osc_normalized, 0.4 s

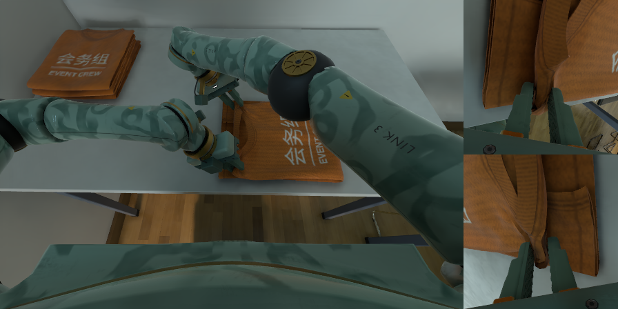R 571 -14 42, 0 -55 -83, 0 83 -55, 17. L 359 -10 40, -2 -55 -84, -1 -84 55, 18. Base. Head 0 63. Camera 174 0 470, 45 0 -89, 0 -100 0

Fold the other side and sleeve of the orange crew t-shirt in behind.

[0.005, 0.021, 0.001, 0.066, 0.003, 0.001, 0.52, 0.000, 0.018, 0.010, 0.074, -0.012, -0.001, 0.53, 0.000, 0.000, 0.000, 0.000, 0.000]
